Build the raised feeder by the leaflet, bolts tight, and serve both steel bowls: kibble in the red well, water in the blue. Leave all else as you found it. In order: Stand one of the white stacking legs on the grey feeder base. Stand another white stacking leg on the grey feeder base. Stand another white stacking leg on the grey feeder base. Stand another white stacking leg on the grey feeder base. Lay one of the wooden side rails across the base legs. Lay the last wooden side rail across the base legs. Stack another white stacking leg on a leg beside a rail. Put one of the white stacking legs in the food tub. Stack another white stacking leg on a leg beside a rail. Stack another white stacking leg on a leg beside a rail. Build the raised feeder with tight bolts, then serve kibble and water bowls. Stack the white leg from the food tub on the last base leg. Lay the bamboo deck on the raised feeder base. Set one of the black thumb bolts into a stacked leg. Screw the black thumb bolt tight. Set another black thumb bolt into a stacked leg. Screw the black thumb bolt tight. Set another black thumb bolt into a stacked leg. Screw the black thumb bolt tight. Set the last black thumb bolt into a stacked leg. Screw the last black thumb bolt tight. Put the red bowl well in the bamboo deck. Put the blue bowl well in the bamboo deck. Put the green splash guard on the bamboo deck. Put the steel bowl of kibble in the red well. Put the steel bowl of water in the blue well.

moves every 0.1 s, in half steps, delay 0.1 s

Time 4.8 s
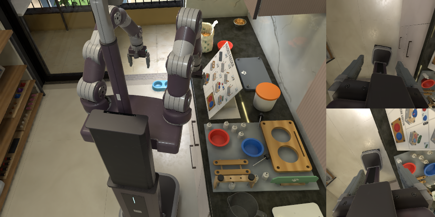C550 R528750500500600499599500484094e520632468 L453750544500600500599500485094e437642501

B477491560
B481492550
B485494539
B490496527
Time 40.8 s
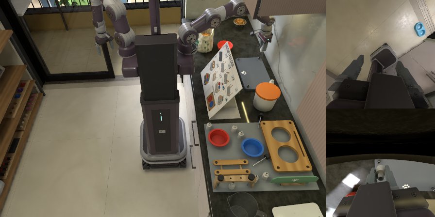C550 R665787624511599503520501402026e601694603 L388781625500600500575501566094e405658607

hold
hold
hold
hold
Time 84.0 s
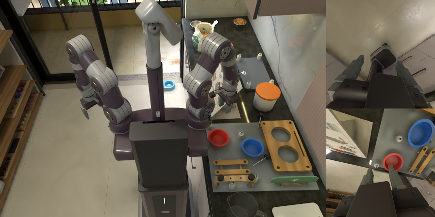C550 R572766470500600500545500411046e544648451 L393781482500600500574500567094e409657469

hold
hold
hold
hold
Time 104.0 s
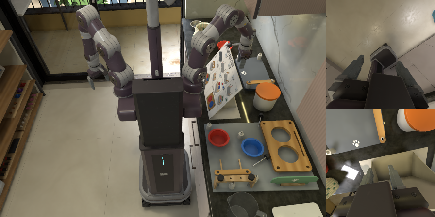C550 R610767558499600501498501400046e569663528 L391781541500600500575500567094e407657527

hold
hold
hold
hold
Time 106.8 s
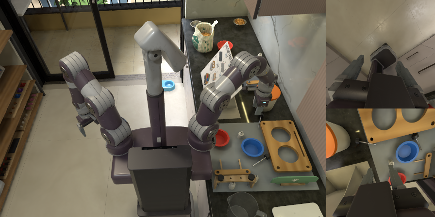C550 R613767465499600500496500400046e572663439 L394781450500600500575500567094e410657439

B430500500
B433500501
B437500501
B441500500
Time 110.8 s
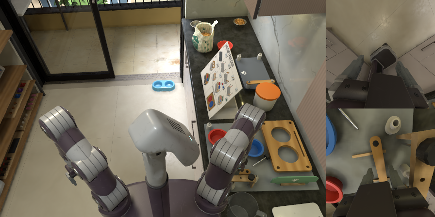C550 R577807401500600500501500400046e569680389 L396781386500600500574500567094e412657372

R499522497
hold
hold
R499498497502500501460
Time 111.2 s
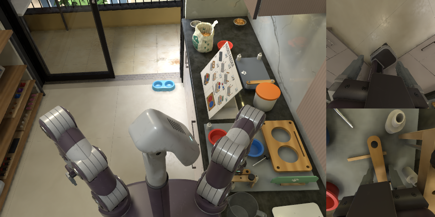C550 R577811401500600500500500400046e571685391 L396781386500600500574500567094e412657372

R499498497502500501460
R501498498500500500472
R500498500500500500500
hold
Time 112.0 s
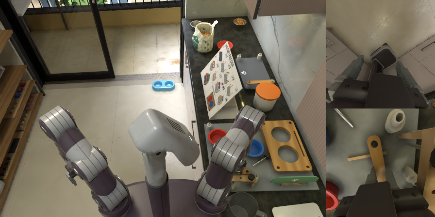C550 R577811400500600500500500400027e570685391 L396781386500600500574500567094e412657372

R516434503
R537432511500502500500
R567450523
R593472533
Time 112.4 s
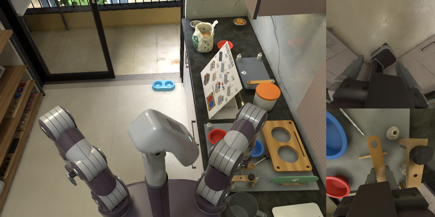C550 R582798403500600501500501400028e568675385 L396781386500600500574500567094e412657372

R606482538
R608484538498498499500
R606482538498496499500
R602480538501494498500
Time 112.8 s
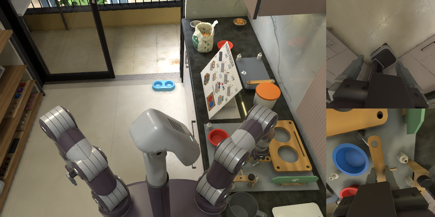C550 R604794411498600500501500400027e577677385 L396781386500600500574500567094e412657372

R600472537501490498500
R598460536501490498500
R591444532499492497500
R580436527499494497500
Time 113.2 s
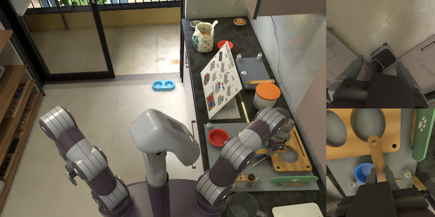C550 R625787419498600500507500400027e586682386 L396781386500600500574500567094e412657372

R559440520501494498500
R538452514
R519472507501498498500
hold
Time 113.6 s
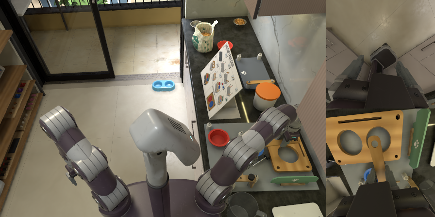C550 R636776424499600500510500401027e589683387 L396781386500600500574500567094e412657372

hold
hold
hold
hold
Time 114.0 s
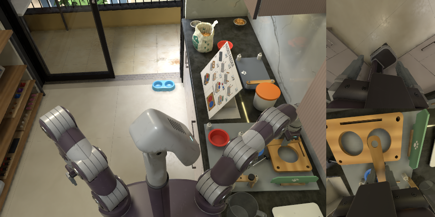C550 R636776424500600500511500401027e590684387 L396781386500600500574500567094e412657372

hold
hold
B501500500
R497496496 B505500500
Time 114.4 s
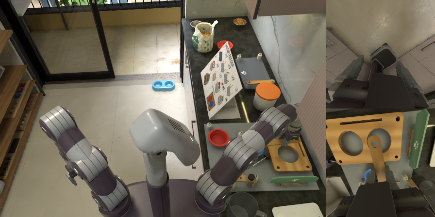C550 R636776424500600500510500401027e590684387 L396781386500600500574500567094e412657372

B510500500
B515500500
B521500500
R498500504 B526500500
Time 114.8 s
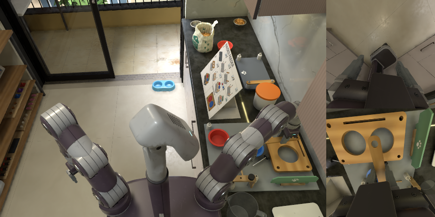C550 R636776428500600500510500401027e589683390 L396781391500600500574500567094e412657375

B531500500
B536500500
B541500500
B545500500
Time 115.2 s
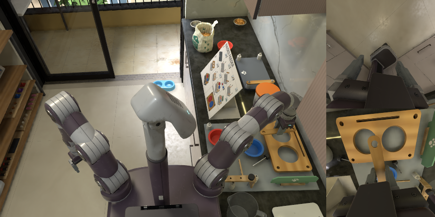C550 R636776442500600500510500401027e589683403 L395781405500600500574500567094e411657388

B550500500
B554500501
B557500501
B560500500
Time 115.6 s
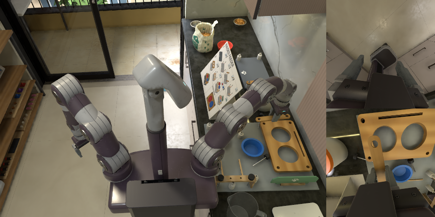C550 R635776464500600500511500401027e588683424 L395781426500600500574500567094e411657409

B563500500
B566500500
B569500500
B571500500
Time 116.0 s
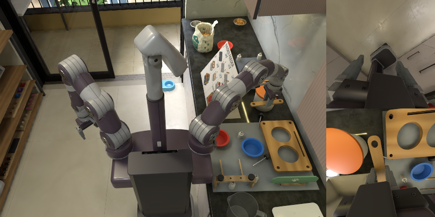C550 R634776491500600500511500401027e587683450 L394781453500600500574500567094e410657435

B572500501
B573501501
B574501500
B574500500
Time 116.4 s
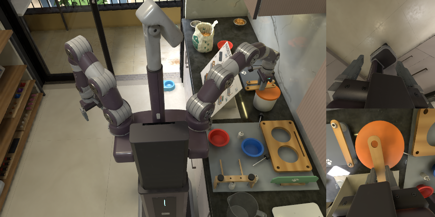C550 R632776522500600500511500401027e586683481 L392781484500600500574500567094e408657465

B574500500
B574500500
B573500500
B572500501
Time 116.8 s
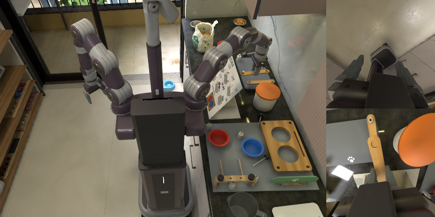C550 R631776554500600500511500401027e585683512 L391781515500600500574500567094e407657497

B570500501
B568500500
B566500500
B563500500
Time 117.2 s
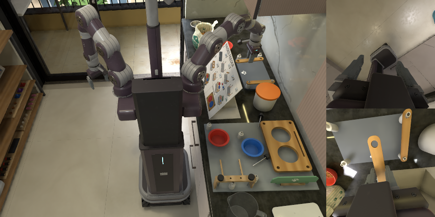C550 R630776583500600500511500401027e584683542 L390781545500600500574500567094e406657527

R499498497 B559500500
B556500500
B553500500
B549500500
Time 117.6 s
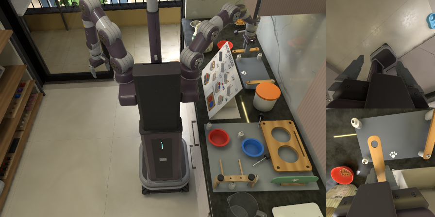C550 R629776608500600500511500401027e583683568 L389781569500600500574500567094e405657552

B544500500
B540500501
B535500501
B530500500
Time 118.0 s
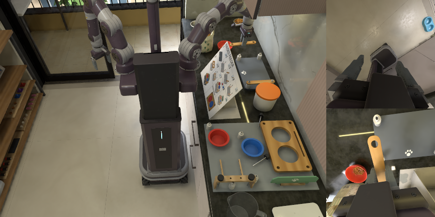C550 R628776627500600500511500401027e582683587 L388781588500600500574500567094e404657571

B525500500
B520500500
B514500500
B509500500
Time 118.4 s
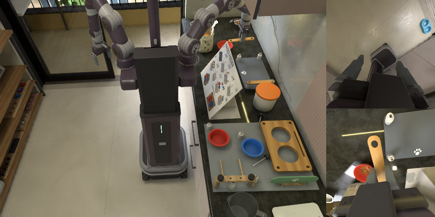C550 R628776637500600500511500401027e581683598 L388781598500600500574500567094e404657582

hold
hold
hold
R498502499 L498504499
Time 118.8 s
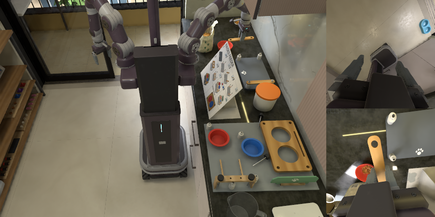C550 R628776638500600500511500401027e581683600 L388781599500600500574500567094e404657584

R497514501e499518502 L497516501e499516502
R498526499e500530500 L498528499e503530499
R499528497e500532500 L499530497e504532497
R499516497e500520500 L499518497e503520499
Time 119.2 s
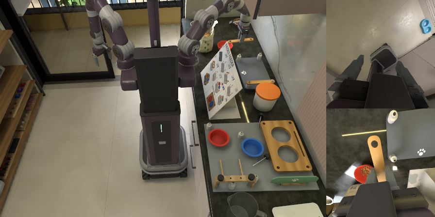C550 R628780638500600500511500401027e581687601 L388785599500600500574500567094e403660585

R499504497
hold
hold
hold
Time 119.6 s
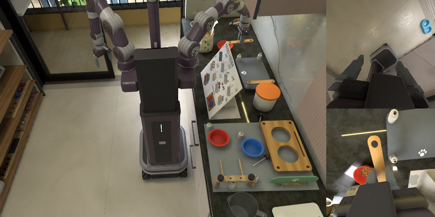C550 R628782638500600500511500401027e581689600 L388787599500600500574500567094e404663584

R505502480500502500500
R517506457
R530512430500504500500
R537516409500506500500
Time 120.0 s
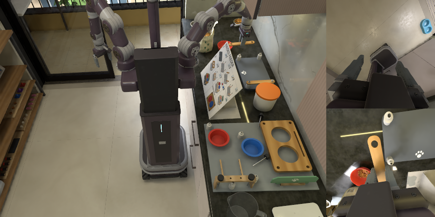C550 R630783633499600500510500401027e582689598 L388787599500600500574500567094e404663584

R540518399500508500500
R538516403498508499500
R530512425498506499500
R518508453498504499500
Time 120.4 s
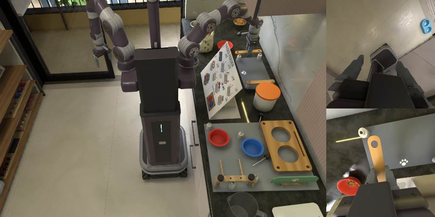C550 R639787613499600500505500400027e588689589 L388787599500600500574500567094e404663584

R509502478
R502498492
hold
hold
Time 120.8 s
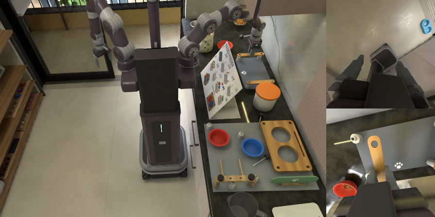C550 R641788609499600500503500400027e590690586 L388787599500600500574500567094e404663584

hold
hold
R497498501
hold
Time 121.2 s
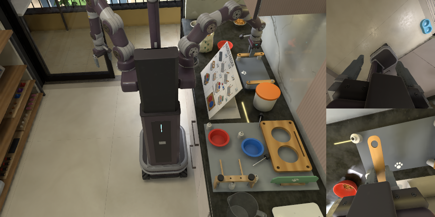C550 R641788609499600499503500400027e590690586 L388787599500600500574500567094e404663584

hold
hold
R505504518
R511510537
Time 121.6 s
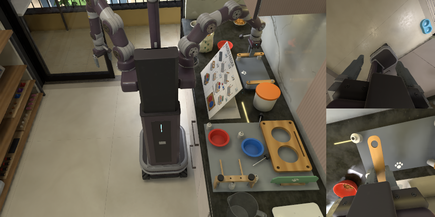C550 R641788609499600499503500400027e589690586 L388787599500600500574500567094e404663584

R518516553502500501500
R520520559
R517524553
R512526539
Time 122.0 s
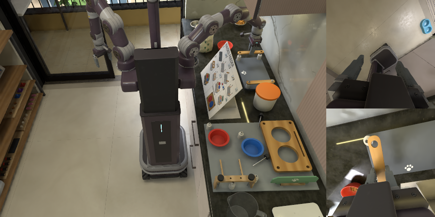C550 R644792621498600500503500400027e592698592 L388787599500600500574500567094e404663584

R506524521
R502520505
R498518499
R499518497
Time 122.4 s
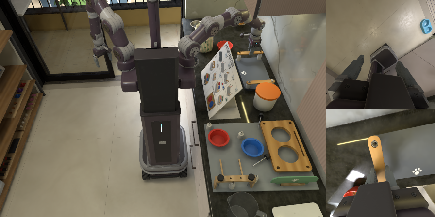C550 R646797625498600500503500400027e594705595 L388787599500600500574500567094e404663584

R498518499
R498516499
R496510498
hold
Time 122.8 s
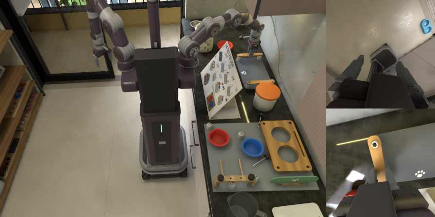C550 R646801625499600500503500400027e595707596 L388787599500600500574500567094e404663584

hold
R499498497
R499498497502500501519
R498498499
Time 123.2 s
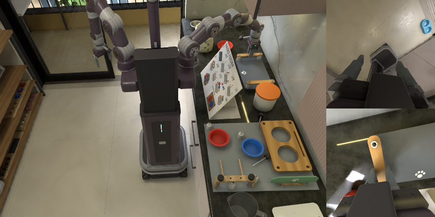C550 R646801625499600500503500400027e595707595 L388787599500600500574500567094e404663584

R497494501500500500500
R498476499
R497454496500500500496
R491434491
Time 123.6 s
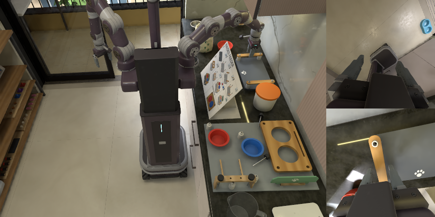C550 R646799625499600501503501400046e594706595 L388787599500600500574500567094e404663584

R479426483498498504500e486434489 Le501500498
R452452461497488510500e483432481
R426486442498478517500e480442472
R410504443498474519500e477454478
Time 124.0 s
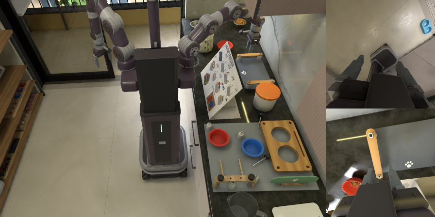C550 R639788619495600500509500400042e591694593 L388787599499600500574500567094e404663584

R402506459496472518500
R397504479496464518500
R395502496493458519500
R394500504491454518500
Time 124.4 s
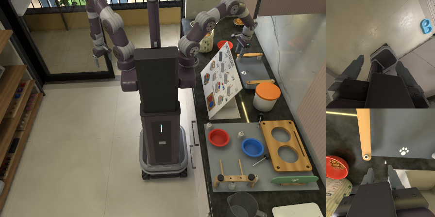C550 R619789612484599495532501405042e586685590 L388787599500600500574500567094e403663585

R389500508491450518500
R386500507489448519500
R386498507488446516500
R387498507488442516500
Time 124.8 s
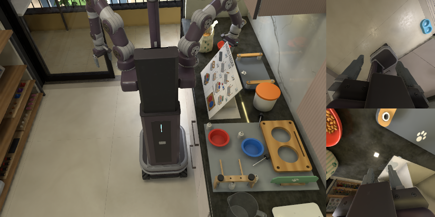C550 R596789614477595480563499423042e577681596 L388787599499600500574500567094e403663585

R390498507486440515500
R393498506485438513500
R400498505484440510500
R423498503488452507500
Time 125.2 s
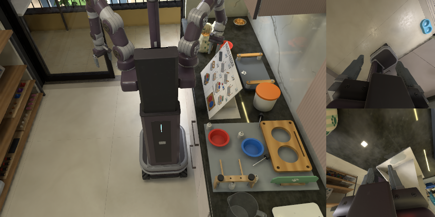C550 R574788615482590461590500457042e564678605 L388787599499600500574500567094e403663585

R448498501491468505500
R473500500496484503500
R492500498499494502500
hold
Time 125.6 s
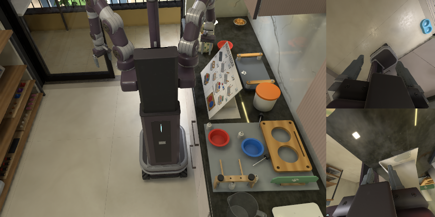C550 R564788615489588453597500476042e555678610 L387787599500600500574500567094e403663585

L501498498
hold
hold
hold
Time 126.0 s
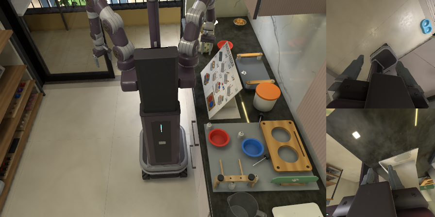C550 R564788615488588453597500476042e555678610 L388787599500600500574500567094e403663585

R501500498
hold
hold
hold
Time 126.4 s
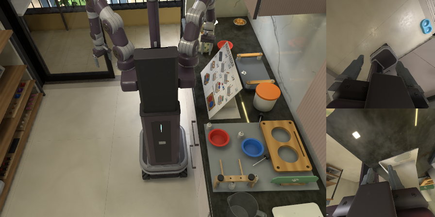C550 R564789615488588453597500476042e555679610 L388787599500600500574500567094e403663585

R501494498 L501494498
R501482498e502482501 L501482498e504486497
R501466498e503466504 L501466498e503470499
R501454498e503454504 L499452497e497454501
